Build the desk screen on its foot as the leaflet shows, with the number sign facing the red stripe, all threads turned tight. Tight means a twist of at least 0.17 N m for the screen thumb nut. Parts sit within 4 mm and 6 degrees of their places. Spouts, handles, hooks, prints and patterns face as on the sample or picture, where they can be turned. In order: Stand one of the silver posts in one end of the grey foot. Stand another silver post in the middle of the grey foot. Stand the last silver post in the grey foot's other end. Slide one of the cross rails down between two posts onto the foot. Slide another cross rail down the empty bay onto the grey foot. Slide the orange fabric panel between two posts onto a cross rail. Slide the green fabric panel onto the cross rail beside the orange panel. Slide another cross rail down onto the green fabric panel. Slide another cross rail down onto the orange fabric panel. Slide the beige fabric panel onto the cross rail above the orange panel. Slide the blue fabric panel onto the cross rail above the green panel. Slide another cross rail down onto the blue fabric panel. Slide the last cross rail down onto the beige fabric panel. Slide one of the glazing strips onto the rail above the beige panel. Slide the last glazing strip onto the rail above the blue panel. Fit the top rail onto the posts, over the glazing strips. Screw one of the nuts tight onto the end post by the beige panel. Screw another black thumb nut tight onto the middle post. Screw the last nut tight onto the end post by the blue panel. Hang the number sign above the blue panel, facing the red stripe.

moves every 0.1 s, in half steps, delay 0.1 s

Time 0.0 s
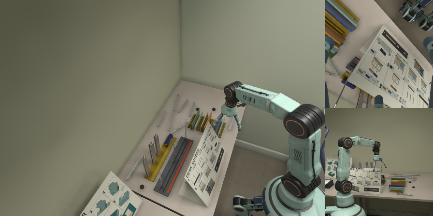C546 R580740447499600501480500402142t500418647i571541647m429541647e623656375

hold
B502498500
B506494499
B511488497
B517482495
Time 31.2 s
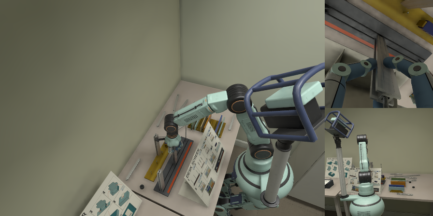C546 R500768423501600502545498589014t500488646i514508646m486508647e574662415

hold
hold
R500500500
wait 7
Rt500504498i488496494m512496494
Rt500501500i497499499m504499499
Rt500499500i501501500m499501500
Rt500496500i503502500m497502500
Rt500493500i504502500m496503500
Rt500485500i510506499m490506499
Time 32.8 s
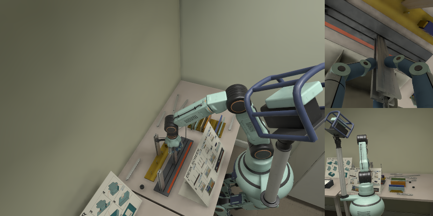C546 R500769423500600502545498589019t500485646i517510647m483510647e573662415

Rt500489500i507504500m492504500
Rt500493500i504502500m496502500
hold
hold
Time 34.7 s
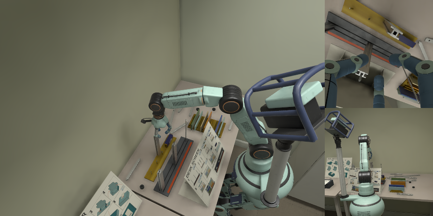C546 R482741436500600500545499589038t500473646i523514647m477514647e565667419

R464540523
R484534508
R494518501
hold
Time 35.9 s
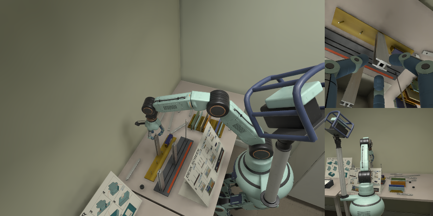C546 R472756442500600500545500589038t500473646i523514647m477514647e555676422

R500538500
R500538500
R500538500
R500536500
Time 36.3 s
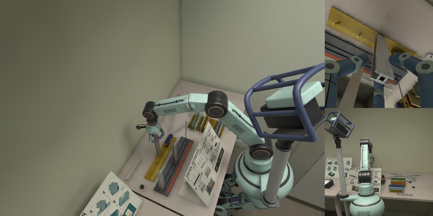C546 R472763442500600500545500589038t500473646i523514647m477514647e553677423

R500528500
R500516500
hold
hold
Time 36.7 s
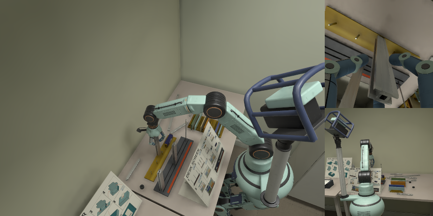C546 R472769442499600500545500589038t500473646i523514647m477514647e552679423

Rt500504500i496498500m504497500
hold
Rt500504500i496497500m505497500
Rt500504500i496497500m505497500
Rt500504500i496497500m505498500
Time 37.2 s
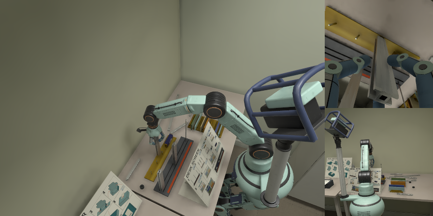C546 R472769442499600500545500589029t500477646i520511647m481511647e552678423

Rt500504500i496498500m505497500
Rt500504500i495498500m505497500
Rt500504500i495498500m503498500
Rt500504500i500500499m500500499
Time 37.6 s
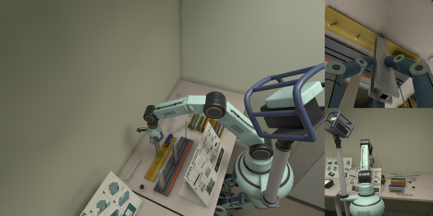C546 R472769442499600500545500589020t500482646i516509647m485508647e552678423

Rt500504500i500501499
Rt500505500
Rt500502499i493496498m507497498
Rt500504497i487492495m513493495
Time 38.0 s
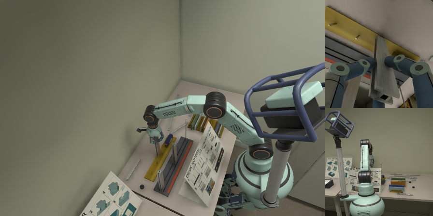C546 R472769442499600500545500589018t500486647i516510647m484509647e552678423

Rt500507495i483490491m517491491
Rt500508495i484493492m516493492
hold
hold
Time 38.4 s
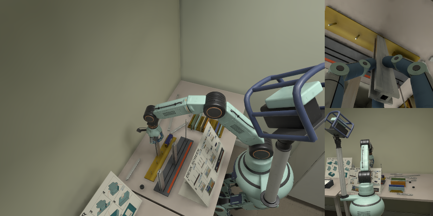C546 R472769442500600500545500589014t500487645i514506646m486506646e552679423

R500482500m515495492
R500460500
R505434503
R513418506
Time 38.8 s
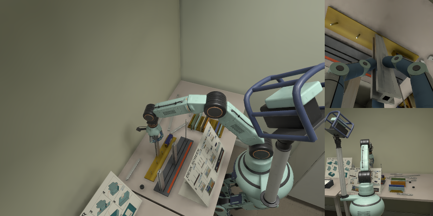C546 R472764442500600500545500589013t500487645i514507646m486506646e554676423

R528410512
R540408519
R550406526
R552410527t500507497i484495492m516496493
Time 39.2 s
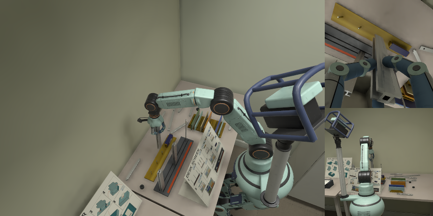C546 R479744445499600500545500589013t500487645i514507646m486506646e564669422

R555410527
R553410525
R555410527
R556412528
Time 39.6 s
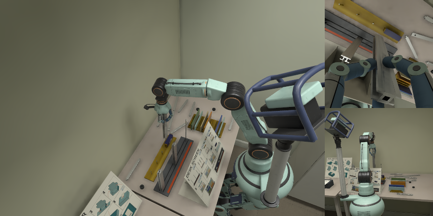C546 R491724451499600500545500589014t500487645i514507646m486507647e574662422

R558412529
R560414530
R562420530
R568424531502500501500i484495492m517496492
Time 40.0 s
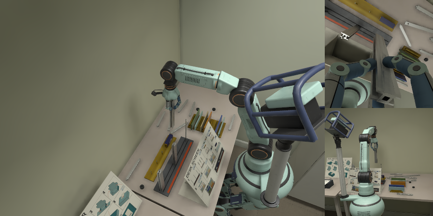C546 R504705457499600500545500589014t500487645i514507646m486507647e583658421

R576450534
R576478534
R553508525
R527526514
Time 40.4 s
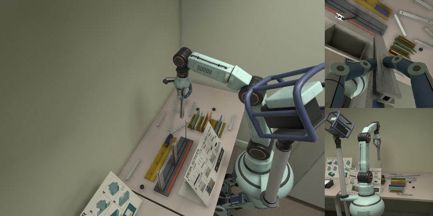C546 R520697464498600501545500589014t500487645i514507646m486507647e593655418

R509522504
R503506500501500498500
R500500500
hold
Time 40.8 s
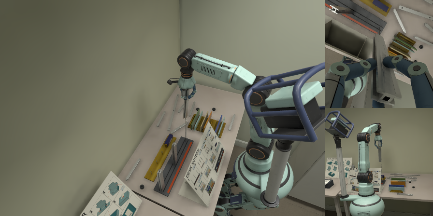C546 R522700465499600501545500589014t500487645i514507646m486507647e594654417

hold
hold
R501510498503500500500
R500520497504500498500t500505498i483496492
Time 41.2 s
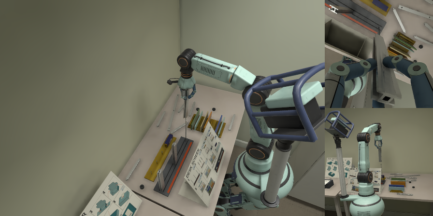C546 R522701465499600502545499589014t500488645i514507646m486507647e594654417

R500524497505500496500
R498524499505500496500
R500514500
hold
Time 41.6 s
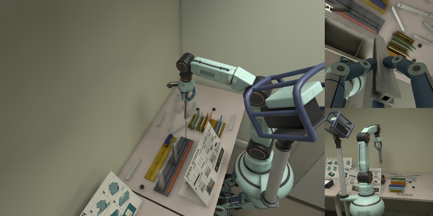C546 R522706465501600505545495589014t500487645i514508647m486507647e594654417

hold
hold
R498500499
R498502499
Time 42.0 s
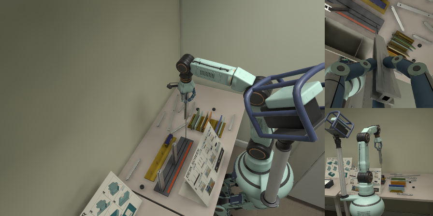C546 R522706465501600505545495589014t500487645i514508647m486507647e594654417

R498504499
R500508500
R500510500
R500510500m518497492
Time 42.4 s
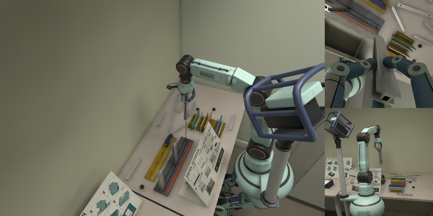C546 R522707464501600505545495589014t500487645i514508647m486507647e594654417

R500510500
R500510500
R500508500
hold
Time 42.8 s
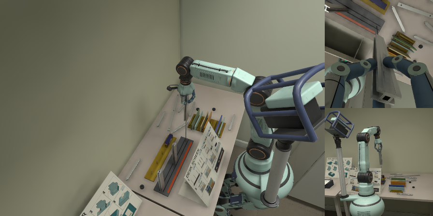C546 R522710464501600505545495589014t500488645i514508647m486507647e594654417

hold
R499518502
R499538502
R499554502
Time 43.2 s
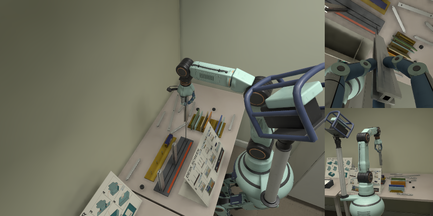C546 R522714465501600505545495589014t500488645i514508647m486507647e594654417

R499564502498498499500
R499574502t500503498i482496491m518496491
R499580502500500500500
R500586500
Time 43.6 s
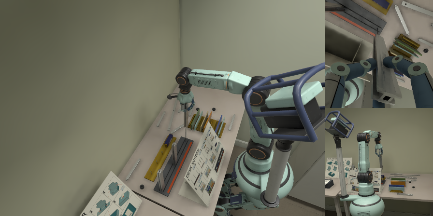C546 R521730465502600504544495590014t500487645i514508647m486507647e593655418

R500590500
R500590500
R500590500
R500588500
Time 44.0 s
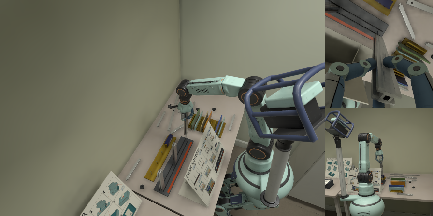C546 R521750465502600504544495590014t500487645i514508647m486507647e588656420

R500586500m518497491
R500570500
R502552501t500503499
R502536501
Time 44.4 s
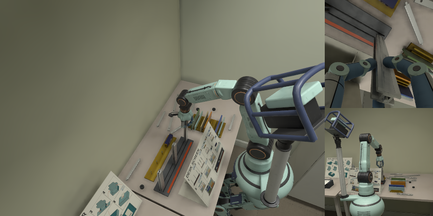C546 R521765465502600504544495589014t500487645i514508647m486507647e584658423

R500522500
R500510500
hold
hold
R500500500
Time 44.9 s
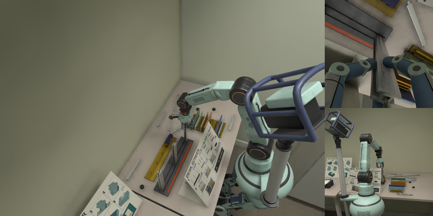C546 R521769465502600504544495589014t500487645i514508646m486507647e582659424

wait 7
Rt500502499i488496494m512497494
Rt500501500i496499499m504499499
R499500502t500499500i501501500m499501500
Rt500496500i503502500m497502500
Rt500494500i504503500m496503500
Rt500486500i510507499m490507499
Rt500489501i508505500m492506500
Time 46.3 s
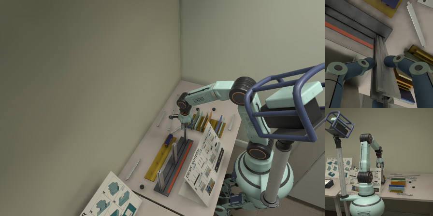C546 R521769465502600504544495590021t500483645i517509647m483508647e581659424

Rm495504500
Ri502501500
hold
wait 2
R500496500
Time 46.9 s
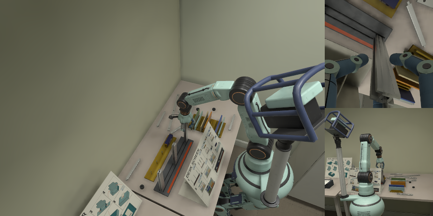C546 R521769465502600504544495590040t500473646i524514646m476514647e581659424

R500480500
R500460500500498500500
R500434500500496500500
R501412506498492499500
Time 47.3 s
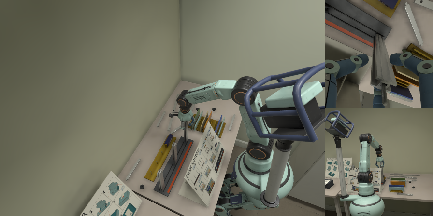C546 R521760465501600505543495590040t500473646i524514646m476514647e585657422

R505406521498484499500
R508416540498476499500
R509446560500470497500
R511474574498466496500
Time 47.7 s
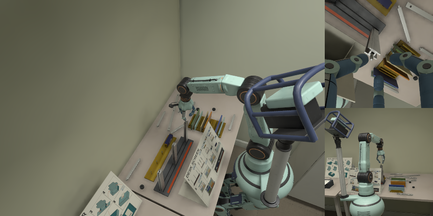C546 R522743471501600504530496595040t500473646i524514646m476514647e589656421

R513494578497464498500
R515500579498462499500
R513504578498462499500
R513508578498464499500
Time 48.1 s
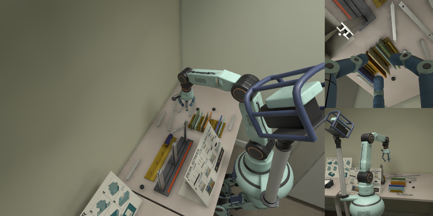C546 R526742490502600502499498600040t500473646i524514646m476514647e584659430

R514512581498464499500
R516516580500464500500
R516522580500464500500
R516528580498464499500
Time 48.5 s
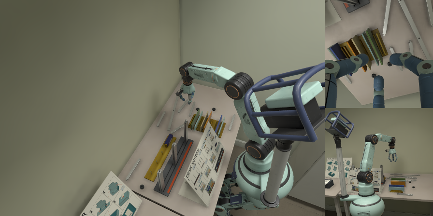C546 R529745508502600502472499596040t500473646i524514646m476514647e580665440

R517536583498462499500
R520546583500464500500
R521554581500464500500
R520562578500464500500
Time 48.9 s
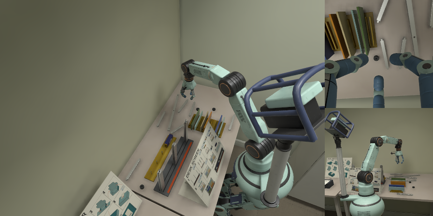C546 R533755526502600501447500585040t500473646i524514646m476514647e576673454

R517570569500464500500
R513574554500464500500
R511578543498462499500
R508582533498462499500
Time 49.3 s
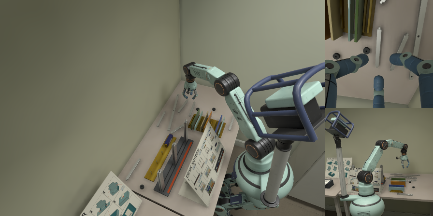C546 R537770539502600500426502567040t500473646i524514646m476514647e574684465

R507588525500464500500
R504588515500464500500
R503586507499466502500
R500580503499468502500
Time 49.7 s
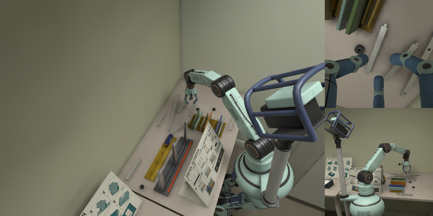C546 R538790542503600499410503544040t500473646i524514646m476514647e572693472

R500562503500476500500
R500544500500484500500
R500520500500492500500
hold
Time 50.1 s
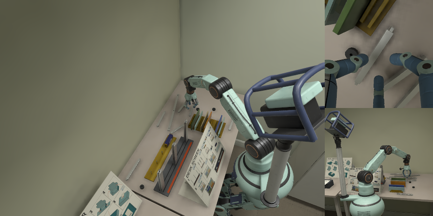C546 R538800543503600499405503532040t500473646i524514646m476514647e570698475

hold
R500502500
R502516504500502500500
R505532511
R507544515500502500500
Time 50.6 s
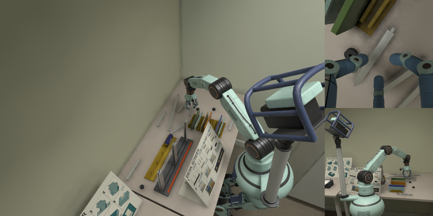C546 R538802544503600499405503532040t500473646i524514646m476514647e570700476

R506546512500504500500
R504542508
R500532503
R500518500
